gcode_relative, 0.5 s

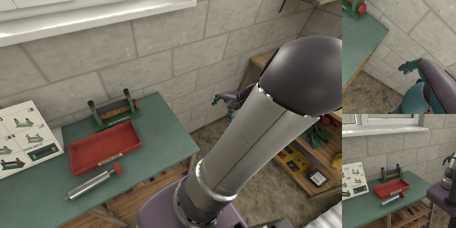R 321 -323 229, 0 0 -100, 100 0 0, 96, tips 15 -12 123, 24 105 124, 6 106 125, -10 40 67, -22 39 63. Base. Camera 8 116 803, 56 -30 -78, -47 -88 0

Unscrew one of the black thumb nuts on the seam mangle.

G91 G1 X62.0 Y38.9 Z2.0 A0.0 B0.0 C0.0 S58.5
M100 (thumb) 0.2 24.0 1.2
M100 (index) -0.2 -26.3 1.1
M100 (middle) -0.1 -22.9 0.0
M100 (ring) -0.1 0.0 -1.1
M100 (little) -0.2 1.1 -3.6
